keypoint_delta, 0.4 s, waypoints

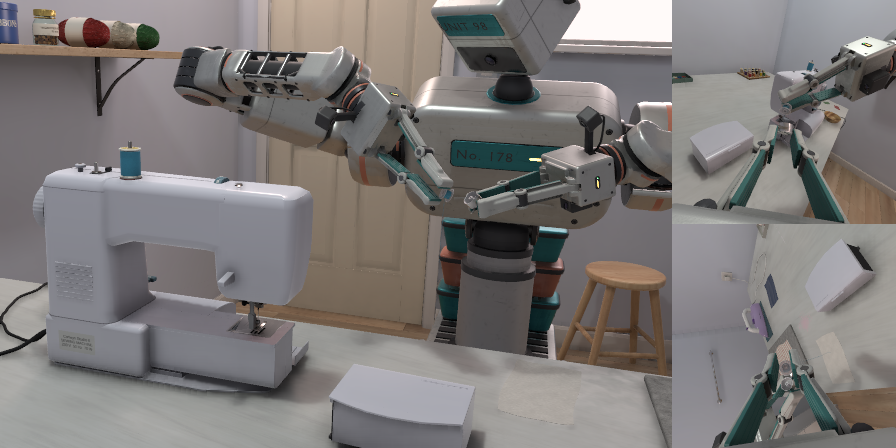R 142 164 922, 51 52 -68, -44 84 32, 19. L 220 189 941, -94 27 -22, -25 -6 97, 22. Camera 452, 1 24 97, 100 -4 0

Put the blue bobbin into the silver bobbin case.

R528498510496508504504492498 L500500500506501479495499521
